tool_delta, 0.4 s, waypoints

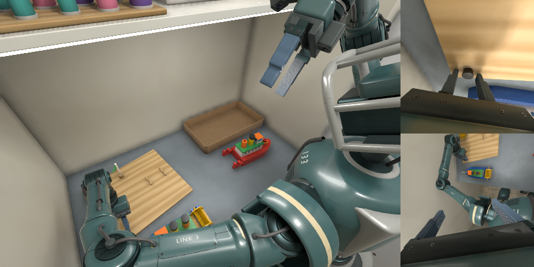R 140 167 311, -42 84 -34, 53 53 66, 110. L -256 683 240, 20 90 -39, 89 0 46, 40. Base. Camera 710, 1 68 73, 100 -2 0

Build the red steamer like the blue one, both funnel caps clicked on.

R500500500 L500500500500500500486
